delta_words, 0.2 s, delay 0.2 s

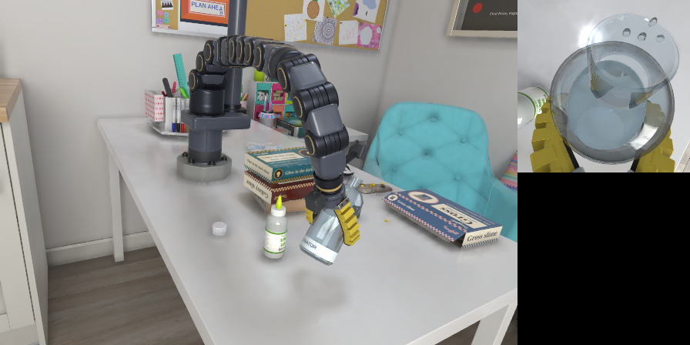R 150 281 528, 25 93 27, 68 3 -74, 58. Camera 385, 3 35 94, 100 -9 0

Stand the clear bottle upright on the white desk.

R left 14 near 20 tipaway 3 cw 15 tipright 10 close 27
